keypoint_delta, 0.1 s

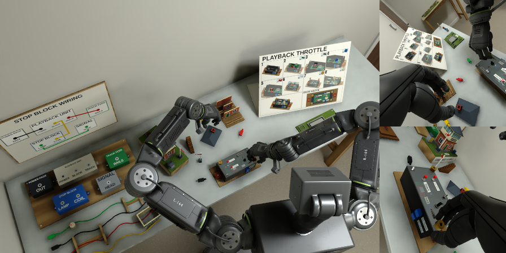R 294 1328 585, 3 100 0, -86 3 50, 18, tips 12 24 105, 20 54 105, 5 54 105, -8 34 52, -18 34 47. L 100 1174 665, 0 100 0, -87 0 -48, 24, tips 13 -21 104, 20 -57 105, 6 -57 105, -8 -33 56, -18 -33 50. Base. Camera 2256, 2 87 49, 100 -2 0

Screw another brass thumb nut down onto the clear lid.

R502498502503502514485500488t500500500i500500500m500500500r500500501l500500500 L500500500496501498504501502t500500500i500501500m500499500r500500500l500500500 B500500500
